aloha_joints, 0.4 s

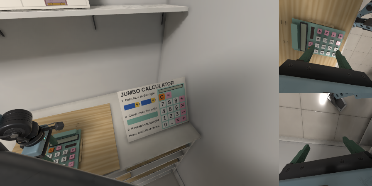R joints -3 28 -51 52 -163 22 -102, 40 -338 445, 1 0 -100, 62 79 1, 110. L joints 17 107 -42 137 -104 54 -16, 225 424 935, 0 0 -100, -87 -49 0, 70. Torso joints 506. Base. Head 12 41. Camera 111 17 1439, 74 16 -66, 21 -98 0
[0.300, 1.864, -0.726, 2.390, -1.821, 0.945, -0.282, 0.64, -0.050, 0.491, -0.883, 0.903, -2.845, 0.385, -1.777, 1.00, 0.506, 0.000, 0.000, 0.000, 0.210, 0.715]

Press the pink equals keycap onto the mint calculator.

[0.310, 1.734, -0.485, 2.092, -1.601, 1.178, -0.579, 0.64, -0.050, 0.492, -0.883, 0.904, -2.845, 0.386, -1.777, 1.00, 0.506, 0.000, 0.000, 0.000, 0.210, 0.715]
